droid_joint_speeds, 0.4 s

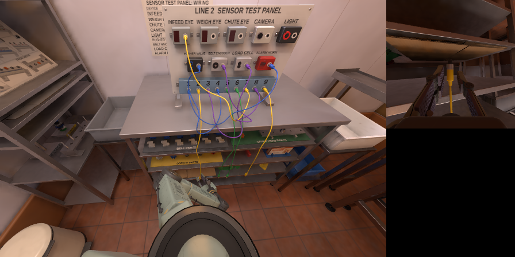R joints -41 53 145 92 11 -101 41, 638 33 413, 74 55 -39, -58 82 5, 28. Torso joints 581. Base. Head 10 45. Camera 236 14 1313, 70 12 -71, 17 -99 0

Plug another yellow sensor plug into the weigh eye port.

[0.00, -0.01, 0.00, -0.01, 0.02, 0.00, -0.03, 1.00, 0.000, 0.000, 0.000, 0.000, 0.00, 0.00]
